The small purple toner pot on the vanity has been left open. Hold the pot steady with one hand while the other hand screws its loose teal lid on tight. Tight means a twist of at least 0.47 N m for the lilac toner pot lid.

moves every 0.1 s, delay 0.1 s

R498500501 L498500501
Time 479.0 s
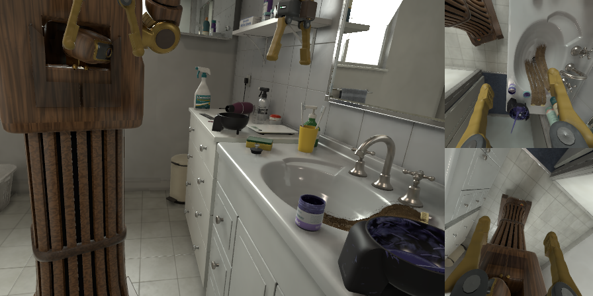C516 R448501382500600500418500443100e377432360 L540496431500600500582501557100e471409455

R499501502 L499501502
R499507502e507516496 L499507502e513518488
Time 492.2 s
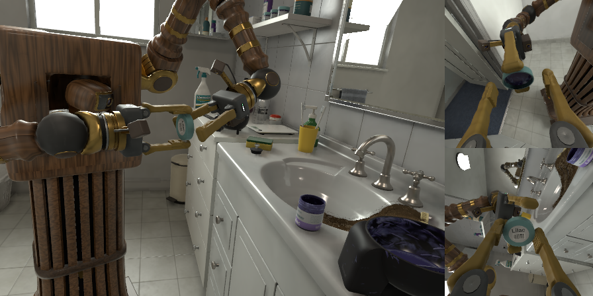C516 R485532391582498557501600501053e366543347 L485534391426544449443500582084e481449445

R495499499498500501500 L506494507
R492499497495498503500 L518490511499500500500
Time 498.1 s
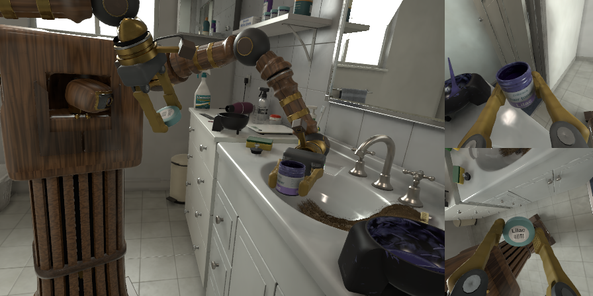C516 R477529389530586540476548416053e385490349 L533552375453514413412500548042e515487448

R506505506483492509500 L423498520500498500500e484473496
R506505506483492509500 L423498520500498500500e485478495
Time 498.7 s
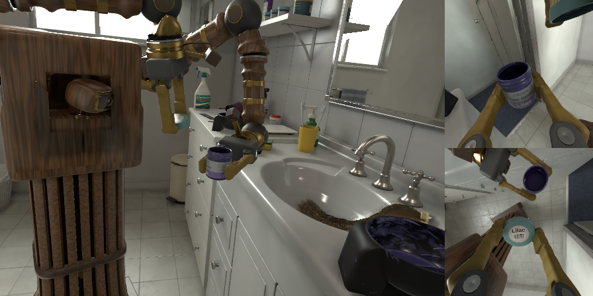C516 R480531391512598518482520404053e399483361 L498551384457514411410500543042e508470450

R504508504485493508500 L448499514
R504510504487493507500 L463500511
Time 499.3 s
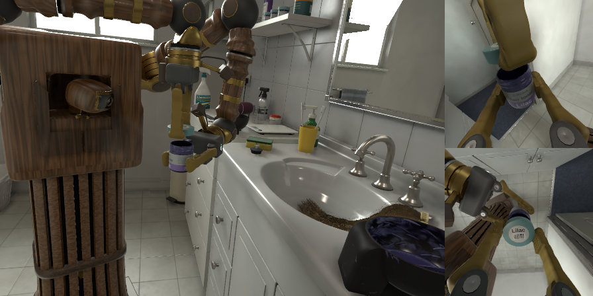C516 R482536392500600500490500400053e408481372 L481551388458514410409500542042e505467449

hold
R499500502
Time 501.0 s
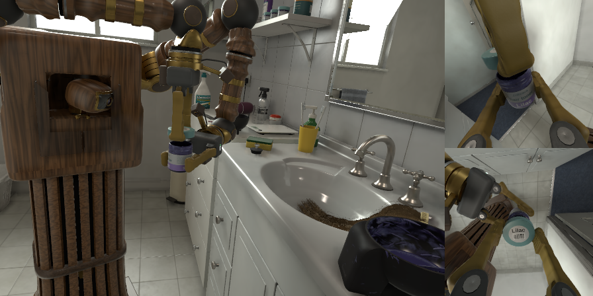C516 R482537392500600500490500400053e409481372 L481551388458514410410500543042e505467449

R499511501
R499513502
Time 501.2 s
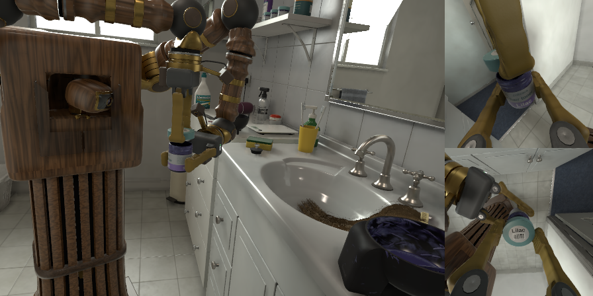C516 R482538392500600500490500400053e409482372 L481551388458514410410500543042e505467449

R498512502
R498510502
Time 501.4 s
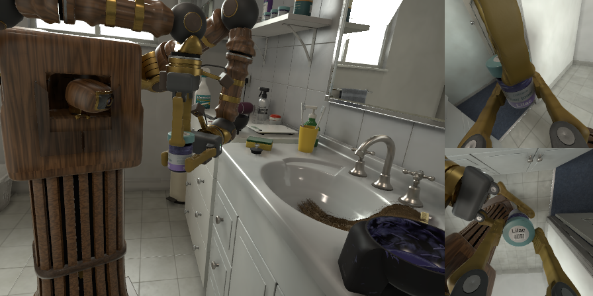C516 R483540392500600500490500400053e409483372 L481551388458514410410500543042e505467449

R498507501
R498505501
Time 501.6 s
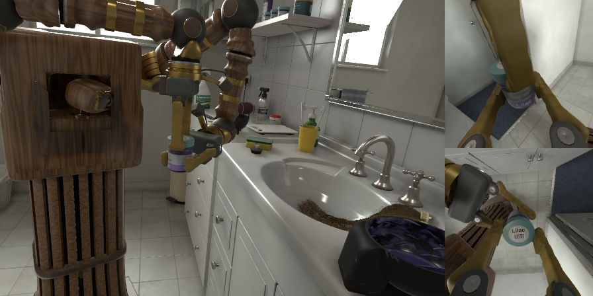C516 R483542392500600500491500400053e409483371 L481551388458514410410500543042e505467449

hold
hold
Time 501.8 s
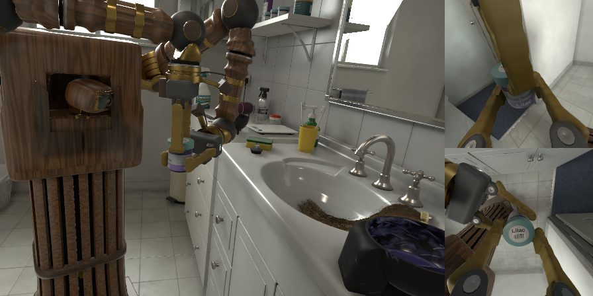C516 R482543392500600500490500400053e409484371 L481551388458514410410500543042e505467449

hold
R498499501500513501500
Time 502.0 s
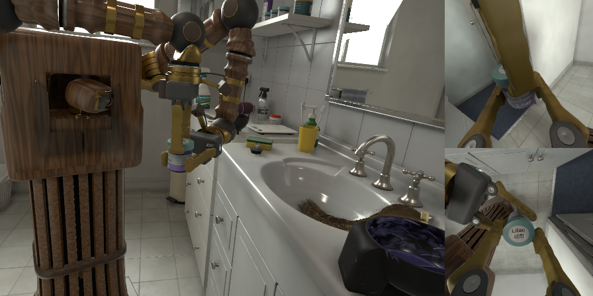C516 R482543392500600500490500400053e409484371 L481551388458514410410500543042e505467449

R498499501500527501500
R499500501500545500500
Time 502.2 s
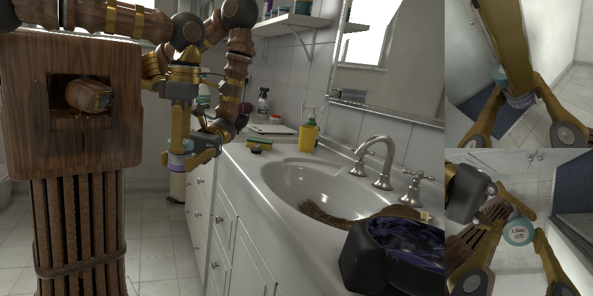C516 R482543392500600500488500401053e409484371 L481551388458514410410500543042e505467449

R499500501500559500500
R499500501500568500500
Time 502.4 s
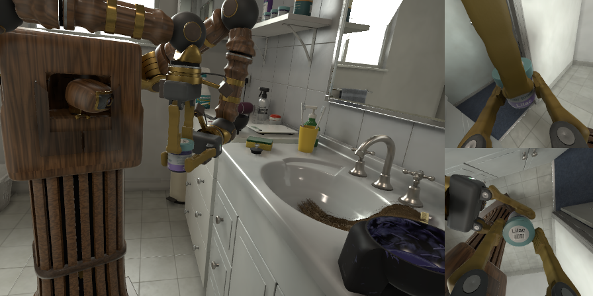C516 R482543392500600501468501405053e409483371 L481551388458514410410500543042e505467449

R498500502500573500500e504496507
R498500502500574501500
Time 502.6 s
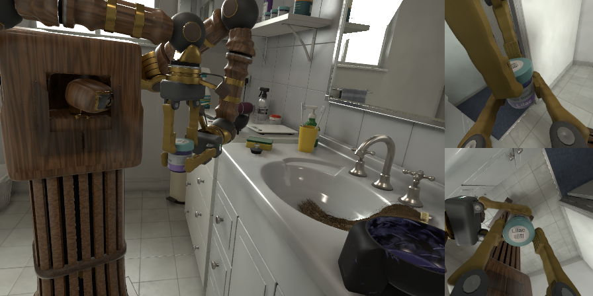C516 R483543392500600501437501422053e409482372 L481551388458514410410500543042e505467449

R498499502500575500500
R498500501500575500500
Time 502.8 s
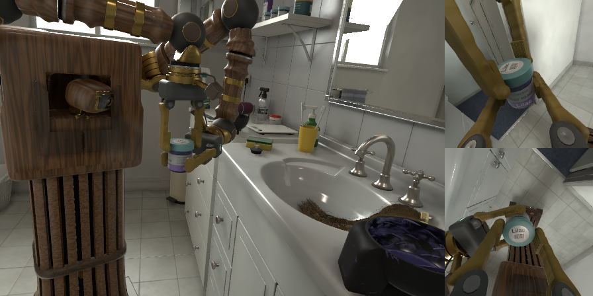C516 R483543392500600501412500453053e409480373 L481551388458514410410500543042e505467449

R499500501500576500500
R499500501500576500500e505496510
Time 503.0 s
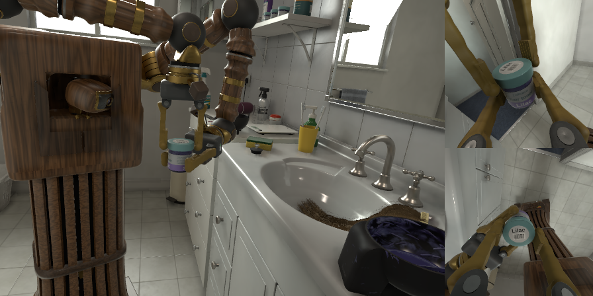C516 R483543392500600501400500491053e409478374 L481551388458514410410500543042e505467449

R499500501500576500500
R499500501500576500500
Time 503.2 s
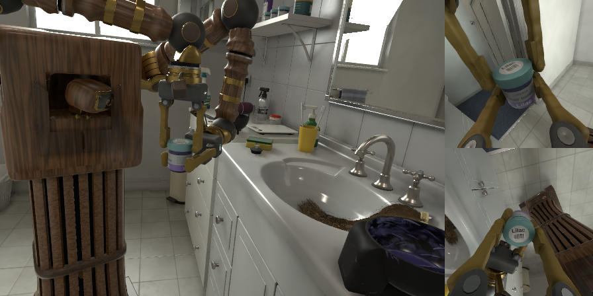C516 R483543392500600501405500532053e408476375 L481551388458514410410500543042e505467449

R498500501500575500500
R498500501500575500500
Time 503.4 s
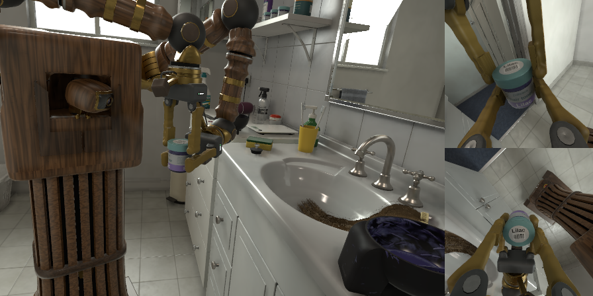C516 R483544392500600501426500567053e408473377 L481551388458514410410500543042e505467449

R499500501500576500500e506504506
R499500501500576500500e506508503
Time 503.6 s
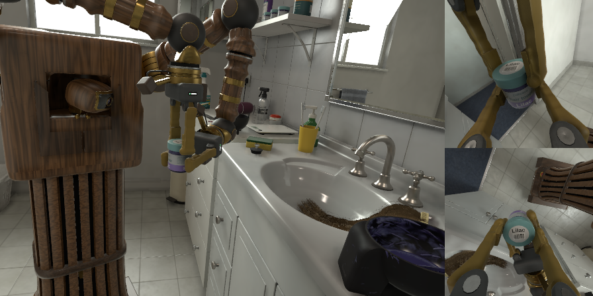C516 R483544392500600501458500591053e408471379 L481551388458514410410500543042e505467449

R499500501500576500500e506510501
R499500501500576500500e506512498
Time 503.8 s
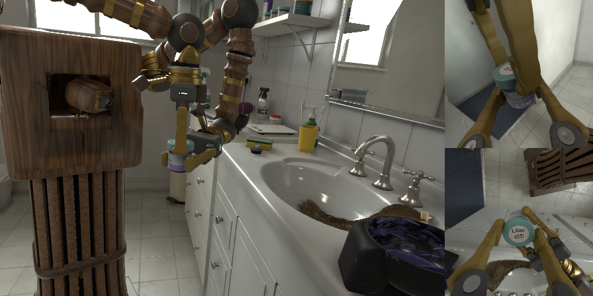C516 R483544392500600501498499600053e408470380 L481551388458514410410500543042e505467449

R498500501500575500500e506512497
R498500501500573500500e507513496
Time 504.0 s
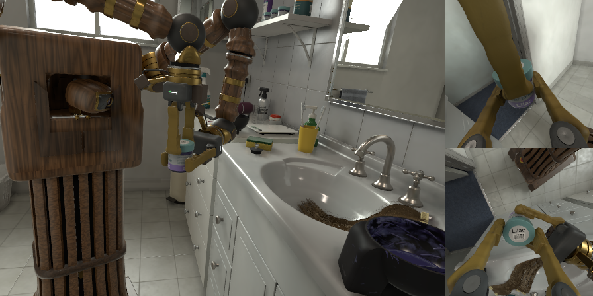C516 R483544392501600500538499592053e408470381 L481551388458514410410500543042e505467449

R498500501500570500500
R499500501500563500500e507514497
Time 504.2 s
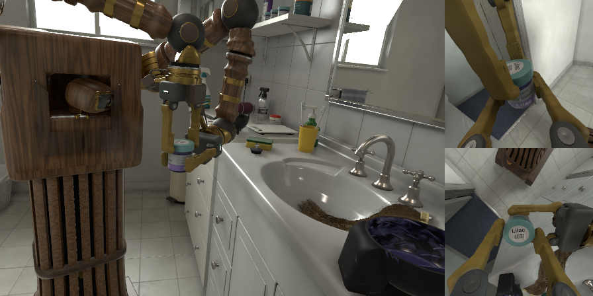C516 R483544392500600500571499570053e408470381 L481551388458514410410500543042e505467449

R499500501500554500500
R499500501500543500500
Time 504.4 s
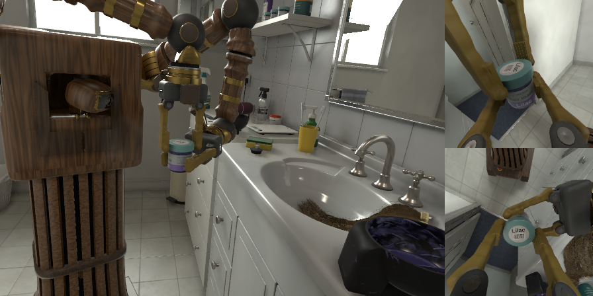C516 R483544392500600500592500540053e408470381 L481551388458514410410500543042e505467449

R499499501500534500500e506513497
R498499501500525500500
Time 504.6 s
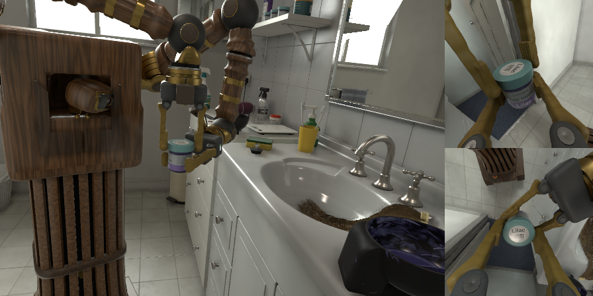C516 R483544392500600500599500515053e408470381 L481551388458514411410500543042e505467449

R498499501500519500500e506516494
R498500501500514500500
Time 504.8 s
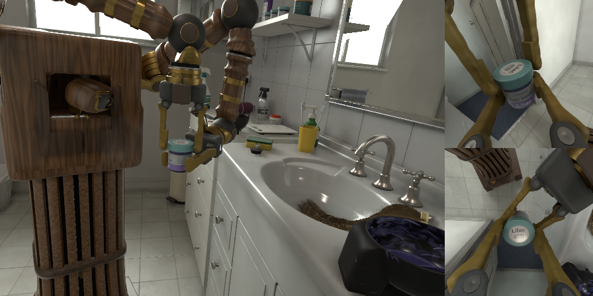C516 R483544392500600500600500500053e408470381 L481551388457514411410500543042e505467449

R499500501499510500500
R499499501499507500500 L499499502500499500500
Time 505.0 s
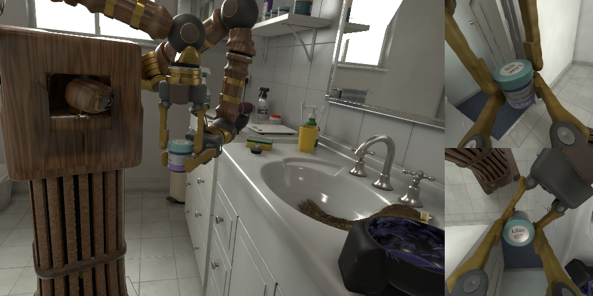C516 R483544392500600500600500491053e408471380 L481551388457514411410500543042e505467449

R499499501499506500500
hold
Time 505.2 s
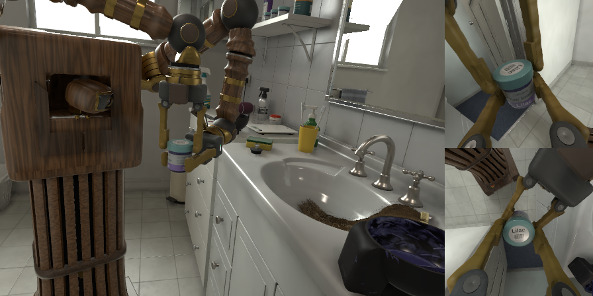C516 R483544392500600500599500488053e408471380 L481551388456514411410500544042e505467449

hold
hold
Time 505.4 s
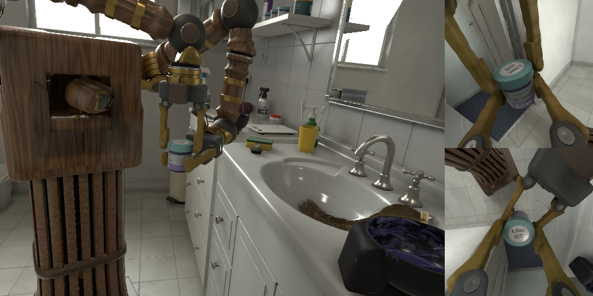C516 R483544392500600500599500487053e409471381 L481551389456514411411500545042e505467449

hold
R499500501500503499523
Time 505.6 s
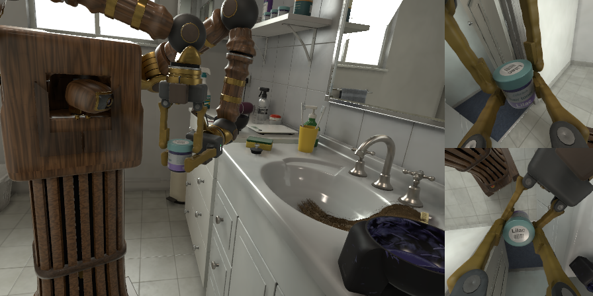C516 R483544392500600500599500487053e409471381 L481551388456514411411500545042e505467449

hold
hold
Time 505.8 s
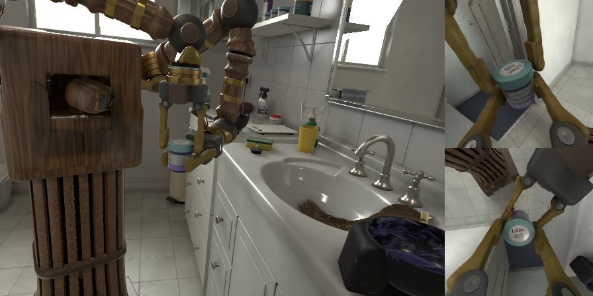C516 R483544392500600500599500486063e408471381 L481551388457514411410500543042e505467449

hold
R498496501
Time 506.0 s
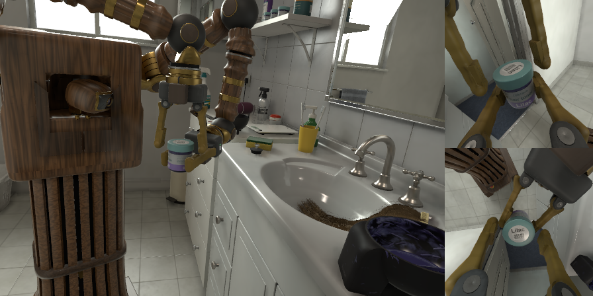C516 R483544392500600500599500485076e408470381 L481551389458514410409500542042e505467449

R498490501
R496479500
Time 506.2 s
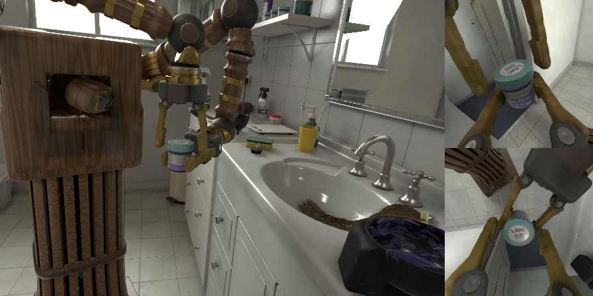C516 R483544392500600500599499484076e408470381 L481551389458514410409500542042e505467449

R493467499
R485460494 L503500500
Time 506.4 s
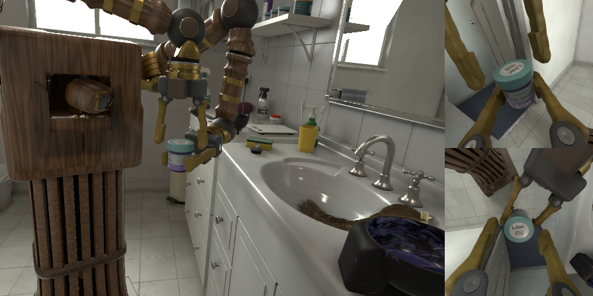C516 R482540392501600500599499484076e408469381 L481551389458514410409500542042e505467449

R474458488 L510500499
R466463484 L524501495500501500500
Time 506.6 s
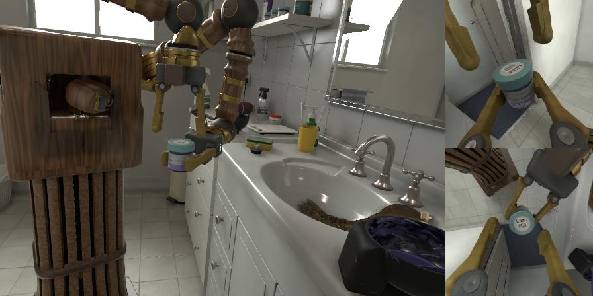C516 R480534391501600500599499484076e406467381 L481551388458514410409500542042e505467449

R463469483 L541501491500502500500e506511496
R467476485 L556502488e509516495
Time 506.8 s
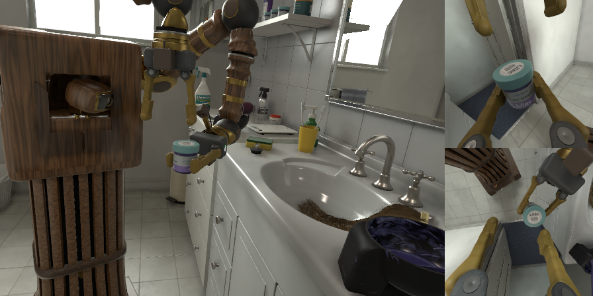C516 R475528388501600500599499484076e400462378 L485551387457514411410500543042e506467450

R474483489500500501500 L566502486500502499500e511521494
R483489493 L571502485500502499500e513527494
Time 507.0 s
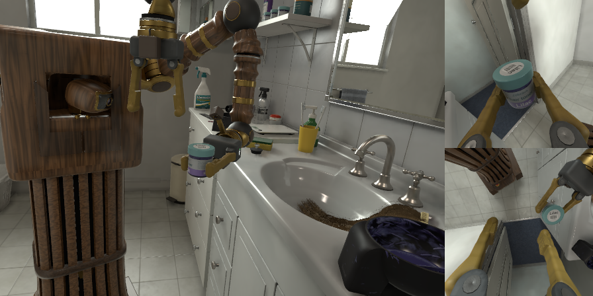C516 R470525385501600500599499484076e395459376 L494551385456514411410500544042e507469450

L573502485500502499500e515534492
R495497500 L574501485500502499500e516540491
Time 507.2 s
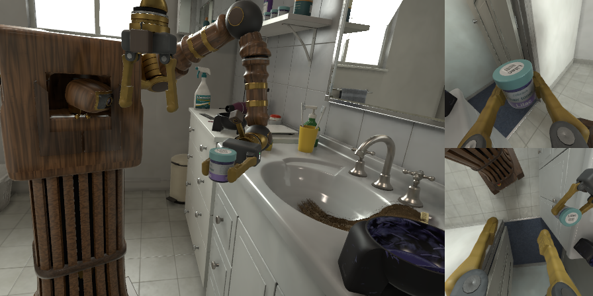C516 R467523384501600500599499484076e391457374 L506552382455514412411500546042e509471450

L574501485500502499500e517547490
L574502484500502500500
